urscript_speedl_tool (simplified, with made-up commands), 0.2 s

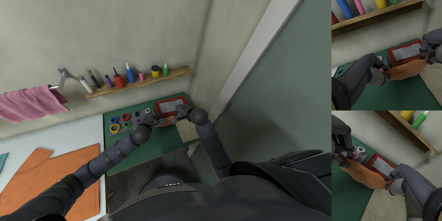R 74 567 369, -11 99 11, -28 -13 95, 0, tips 8 46 122, 17 53 124, 7 45 62, -10 43 56, -22 42 50. L -54 567 330, 35 91 24, 35 12 -93, 0, tips 15 -40 124, 17 -54 125, 7 -45 63, -10 -43 55, -22 -42 51. Base. Camera 652, 0 81 59, 100 0 0

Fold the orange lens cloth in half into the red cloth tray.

right: speedl(in_tool([-0.002, -0.001, 0.001, 0.00, 0.00, 0.00]), a=5)
right: rq_move(255)
right: set_thumb([-0.002, -0.006, 0.006])
right: set_index([-0.003, 0.008, 0.009])
right: set_middle([0.000, 0.000, 0.000])
right: set_ring([0.000, 0.000, 0.000])
right: set_little([0.000, 0.000, 0.000])
left: speedl(in_tool([0.000, 0.000, 0.000, 0.00, 0.00, 0.00]), a=5)
left: rq_move(255)
left: set_thumb([0.000, 0.005, 0.005])
left: set_index([-0.001, -0.007, 0.005])
left: set_middle([0.000, -0.005, -0.006])
left: set_ring([0.000, 0.000, 0.000])
left: set_little([0.000, 0.000, 0.000])
set_base([0.000, 0.000, 0.00])
